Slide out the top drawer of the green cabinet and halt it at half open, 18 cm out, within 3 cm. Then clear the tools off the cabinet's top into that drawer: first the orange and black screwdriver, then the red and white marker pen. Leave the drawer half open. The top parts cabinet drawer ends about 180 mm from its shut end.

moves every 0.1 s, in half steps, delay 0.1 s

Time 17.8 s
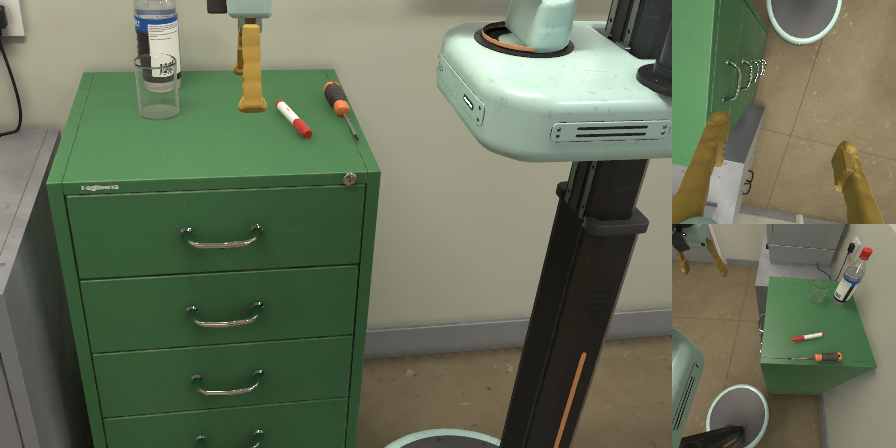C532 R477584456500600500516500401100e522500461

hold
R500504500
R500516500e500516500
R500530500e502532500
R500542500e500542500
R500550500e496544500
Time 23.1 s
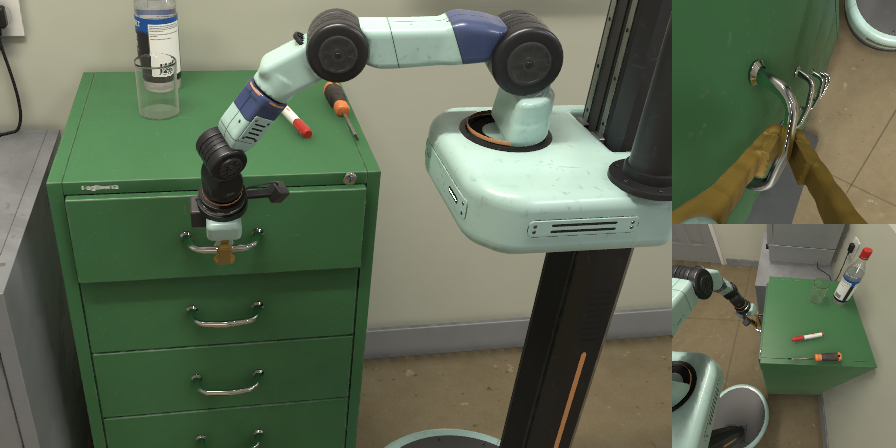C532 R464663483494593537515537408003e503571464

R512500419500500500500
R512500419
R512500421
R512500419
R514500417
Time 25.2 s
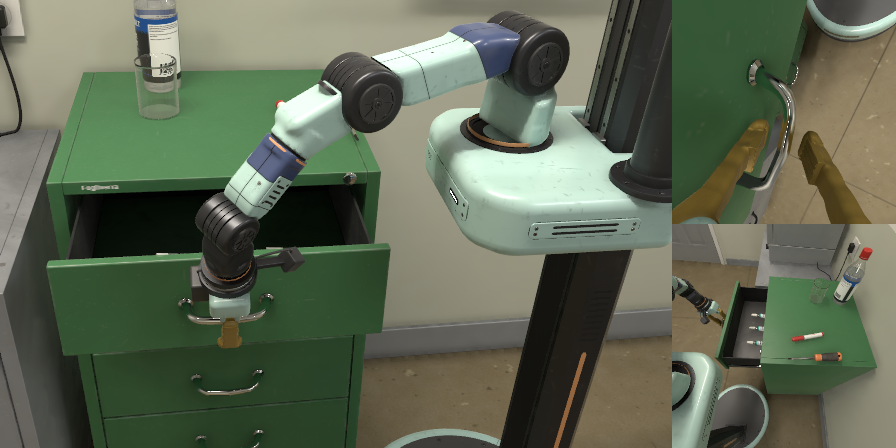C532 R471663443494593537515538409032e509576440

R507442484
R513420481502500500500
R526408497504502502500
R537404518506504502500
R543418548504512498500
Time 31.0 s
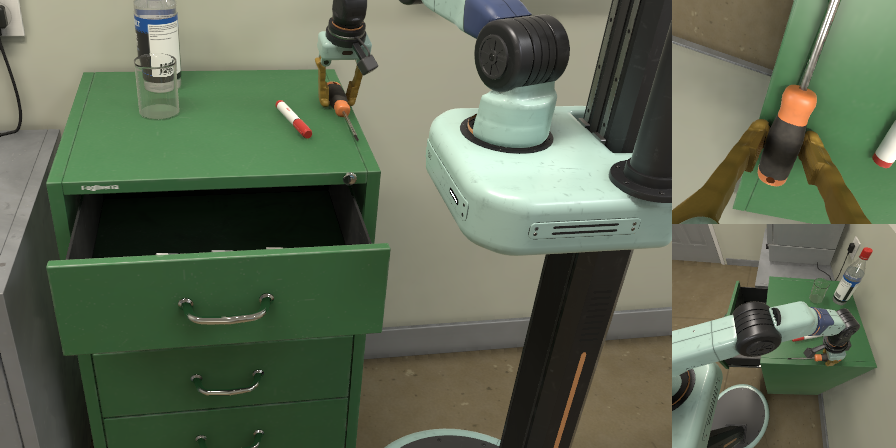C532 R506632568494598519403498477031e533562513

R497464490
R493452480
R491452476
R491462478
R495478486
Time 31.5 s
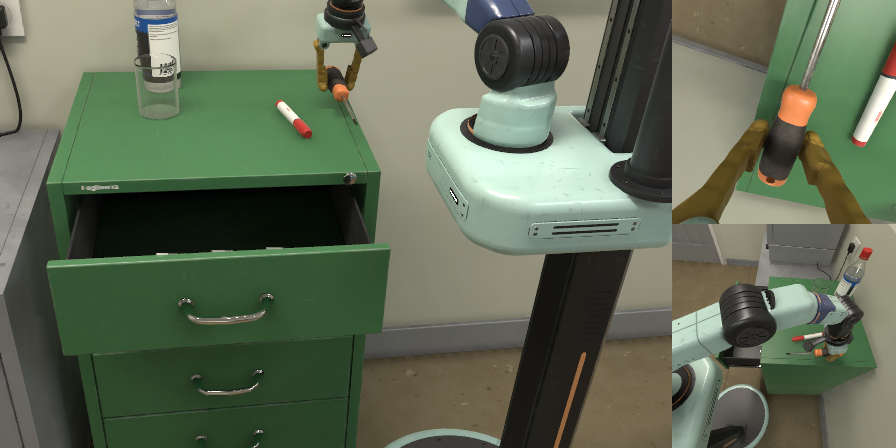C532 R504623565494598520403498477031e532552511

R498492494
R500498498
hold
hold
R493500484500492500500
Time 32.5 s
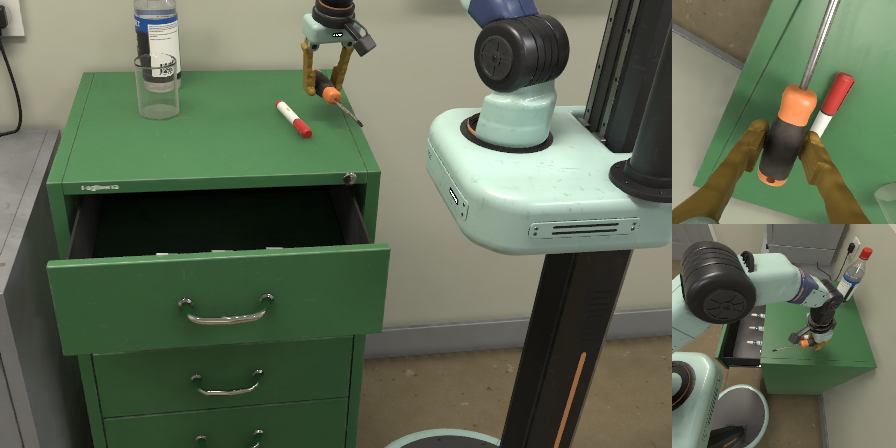C532 R498620549489598515412497453031e531542504

R460500398490450501500
R460502398490450501500
R460502398488450501500
R458502398488448501500
R459502400490448503500
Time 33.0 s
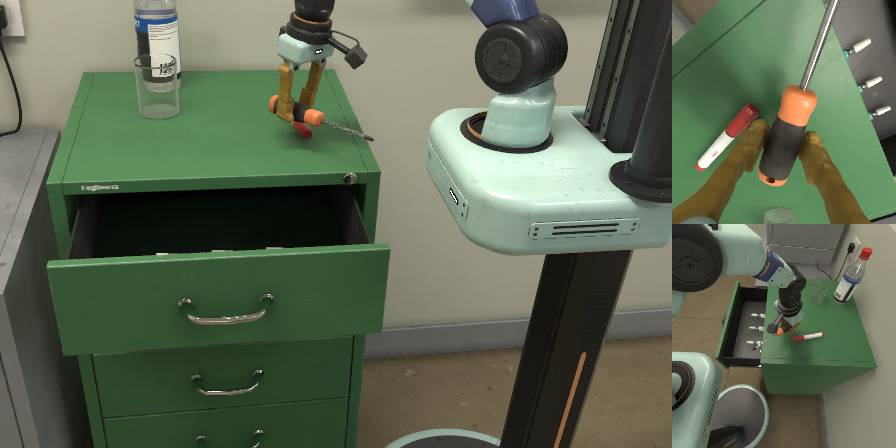C532 R487620522486599501442493419031e528534494

R461502400490450503500
R459508400490452503500
R457518402490454503500
R455530408492456502500
R455542412492460504500
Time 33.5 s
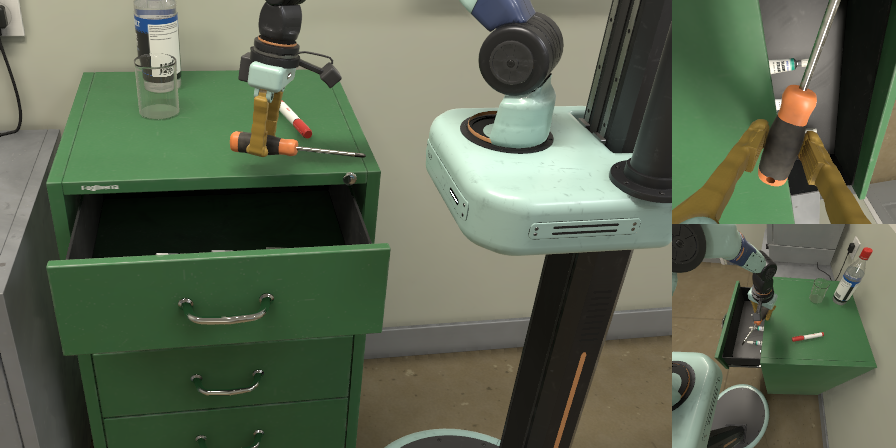C532 R476624495487599488483486402031e521534485

R454554422494466506500
R456566432496474506500
R457578444496480506500
R459584454498486508500
R460588460498490508500
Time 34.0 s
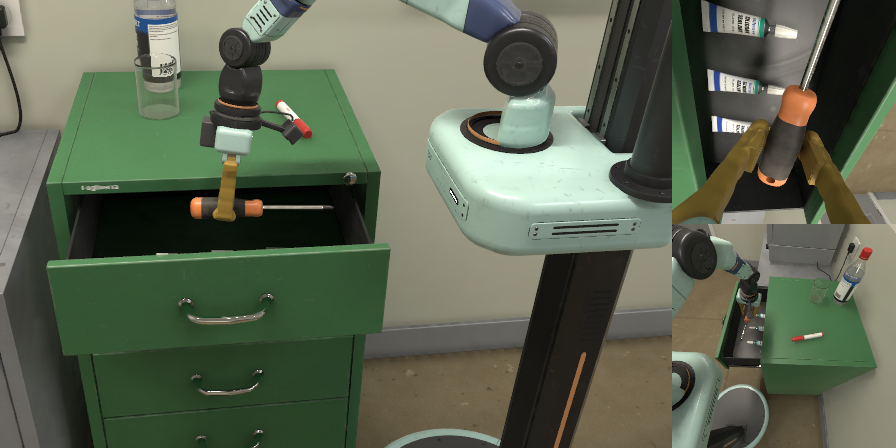C532 R466639478488598482508483402031e510548478

R462590462498490508500
R470590466500492508500
R479588473500496506500
R489572483
R495554490
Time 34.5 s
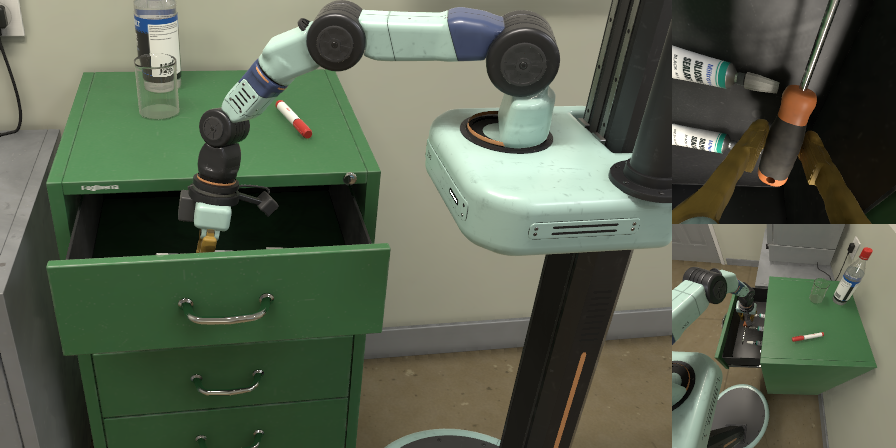C532 R457663468485597481517484403031e503571474

R498538494500500502500
R500526496
R500514498
hold
hold
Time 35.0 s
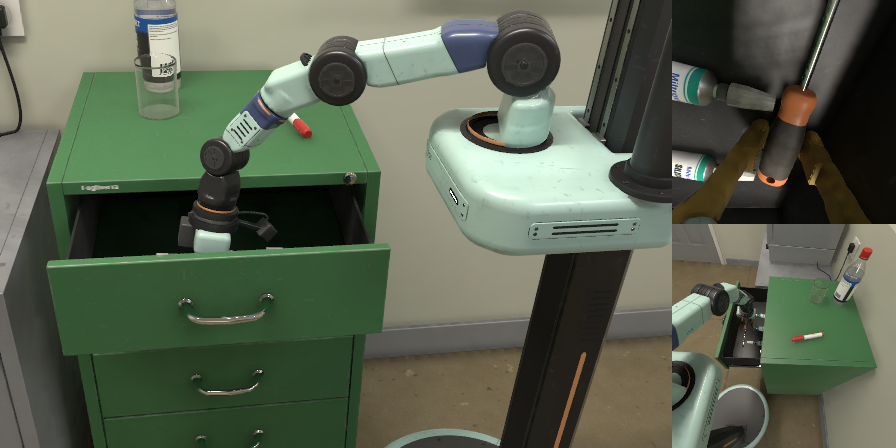C532 R457673466484597481518484403031e504582473

hold
R502500500500500500512
hold
R500498500
hold
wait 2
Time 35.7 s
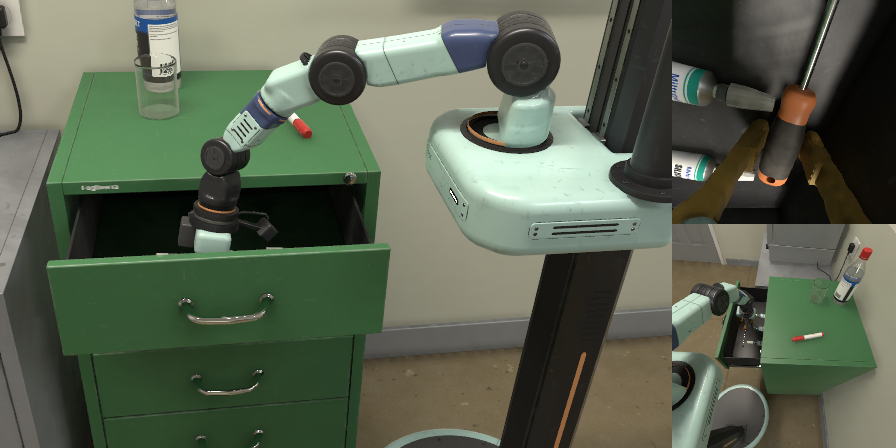C532 R457673466483597481517484403032e504582473

R500492502
R500474504
R501450510500498500500
R505424516502492500500
R511410521504480500500
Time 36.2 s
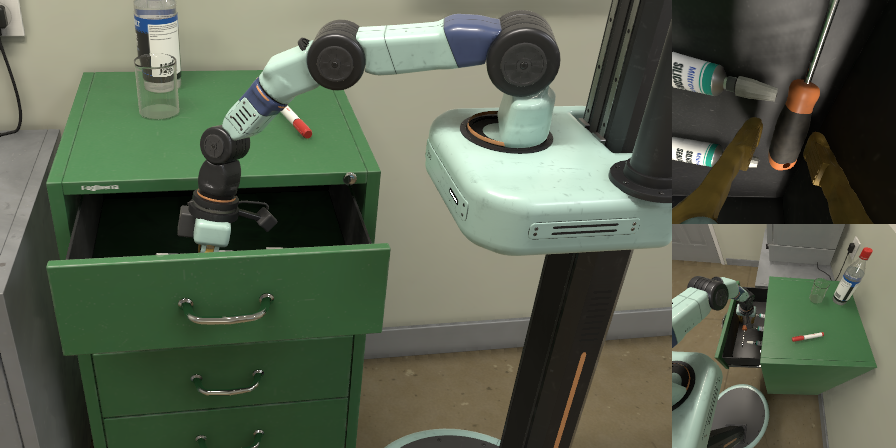C532 R457667467483597481518484403044e503575473

R521406525506466498500
R528408529508454498500
R530412532508450500500
R530418536510448499500
R530424542510448497500
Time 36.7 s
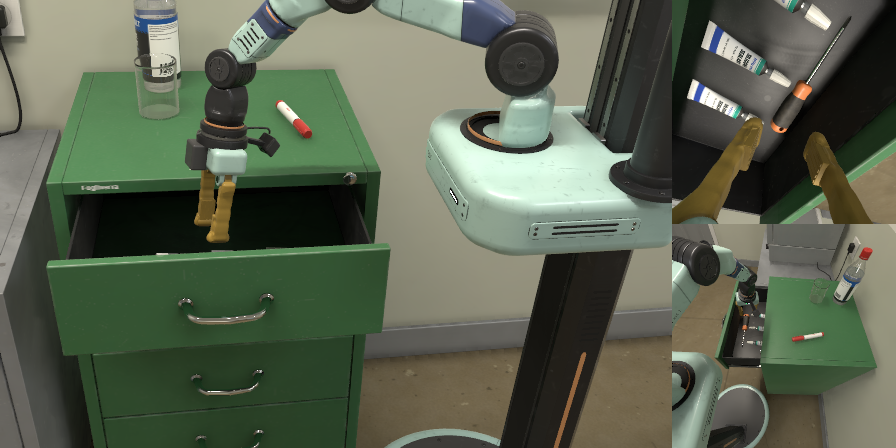C532 R462642475488598482548490413044e507552477

R531434552510448497500
R531444562510448497500
R532454570512448499500
R530464578512448499500
R531472586512448499500
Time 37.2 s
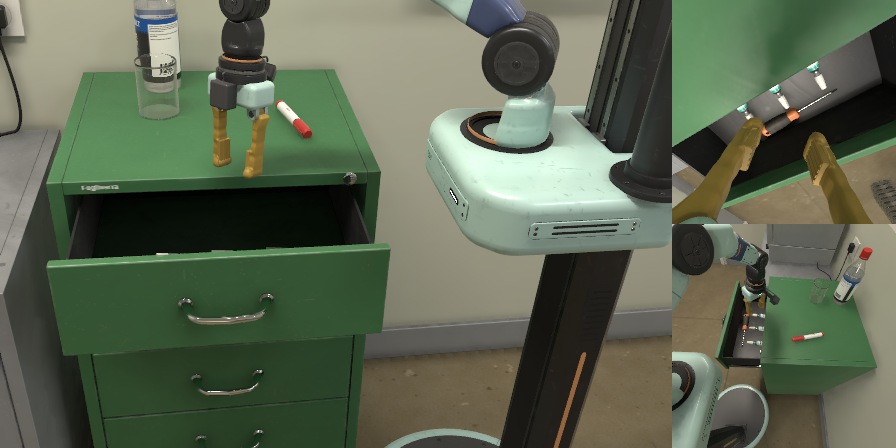C532 R470625489495599488583497444044e514541482

R531480596512448499500
R532486602512448499500
R532490604512448499500
R532492606512448499500
R532492606512450499500
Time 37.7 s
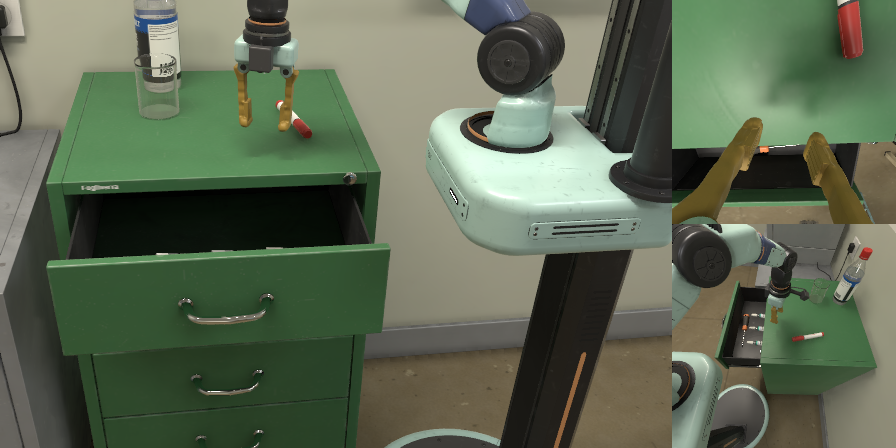C532 R478620515499600496599501489044e519542491

R532492604514450501500
R531492600514452501500
R525494585512460501500
R517496563508470500500
R512498539506480500500
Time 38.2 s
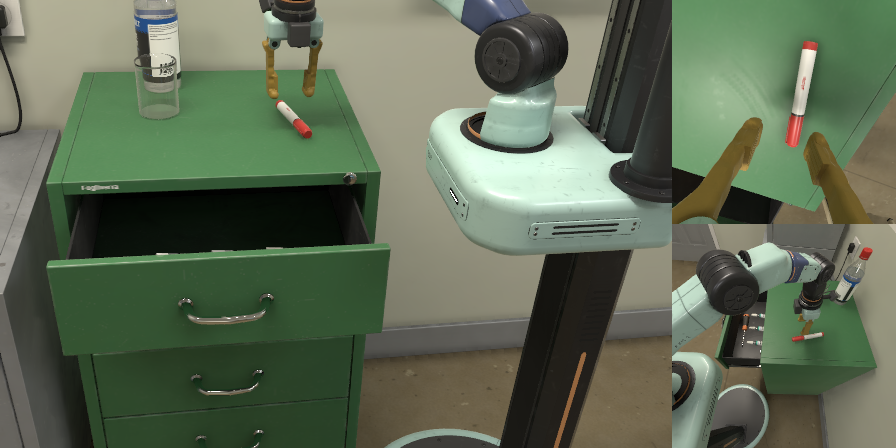C532 R486618539497600504596501529044e523550502

R505500518
hold
hold
hold
hold
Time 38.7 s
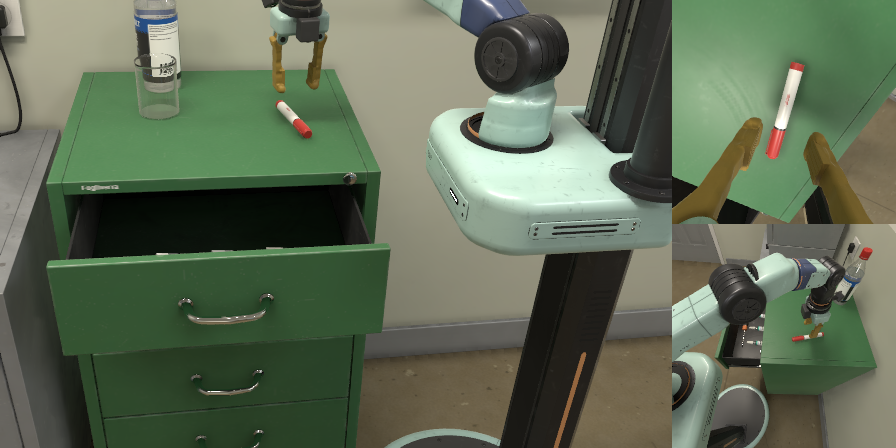C532 R488617546497600507591500541044e523553504

R498518502
R498540504
R496558506
R496564506500502500500
R496552504
